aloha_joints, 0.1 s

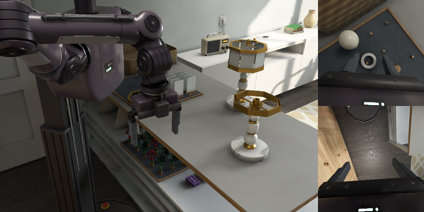R joints 158 54 -143 125 -78 33 -170, 383 -277 1121, 0 0 -100, 69 72 0, 110. L joints 100 121 -146 56 -26 -4 -40, -42 841 796, -10 49 -87, 98 20 0, 60. Torso joints 766. Base. Camera 614 -947 1594, -27 83 -48, 95 31 -1
[1.753, 2.111, -2.544, 0.978, -0.459, -0.065, -0.698, 0.54, 2.766, 0.946, -2.499, 2.176, -1.356, 0.571, -2.962, 1.00, 0.766, 0.000, 0.000, 0.000]

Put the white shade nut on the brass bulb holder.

[1.892, 2.168, -2.549, 0.928, -0.488, -0.110, -0.830, 0.54, 2.766, 0.946, -2.499, 2.177, -1.356, 0.571, -2.961, 1.00, 0.766, 0.000, 0.000, 0.000]
